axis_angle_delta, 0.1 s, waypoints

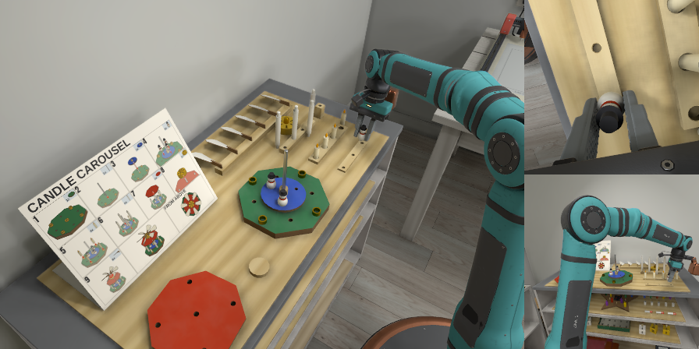R 513 -490 55, 3 21 -98, 99 -13 0, 24. Base. Camera 323 521 834, 34 -63 -70, -88 -48 0

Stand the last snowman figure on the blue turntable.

position: 1.1 6.3 2.0; rotation: 0.00 0.00 -1.00 12.0; gripper: 0.0
base: -0.1 -0.1 0.0
